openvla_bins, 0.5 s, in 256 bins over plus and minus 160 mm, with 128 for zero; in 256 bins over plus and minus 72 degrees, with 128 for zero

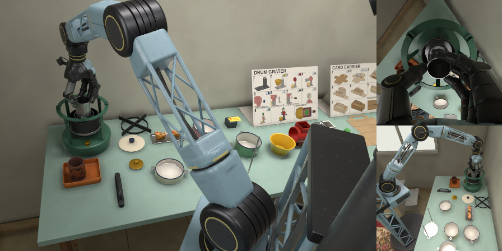R -437 -112 1204, -13 77 63, 47 -51 72, 53, tips 0 -39 176, 30 20 178, 0 37 178, -30 23 178. Base. Camera 1695, 10 -79 -60

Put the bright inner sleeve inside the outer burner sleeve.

127 155 147 130 126 131 65 128 128 128 128 128 128 128 128 128 128 128 128 128 128 128
